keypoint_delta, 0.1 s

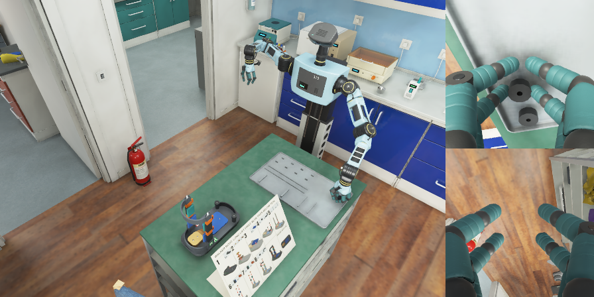R 174 1021 1838, 0 100 0, 49 0 -87, 37, tips 19 -27 132, 19 27 131, -19 27 131, -19 -27 131. L 633 1293 1012, 0 100 0, -52 0 86, 5, tips 19 13 128, 19 -8 127, -19 -19 131, -19 19 130. Base. Camera 1314, 0 67 74, 100 1 0

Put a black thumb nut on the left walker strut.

R500500500498500504502500496i500500500m500500500r500500500 L499492500498500503503500495t500503502i500495503m500506498r500494499 B500500500
